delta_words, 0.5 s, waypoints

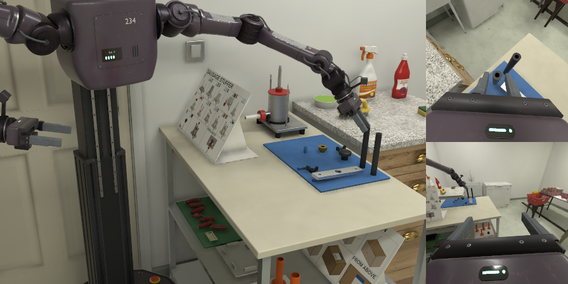R -386 486 1193, 99 14 5, 7 -12 -99, 110. L 549 653 1693, 56 78 -29, -46 0 -89, 36. Base. Camera 821, 0 39 92, 100 0 0

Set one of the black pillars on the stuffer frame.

R right 0 tipaway 0 L right 7 down 15 near 4 tipaway 0 B500500500
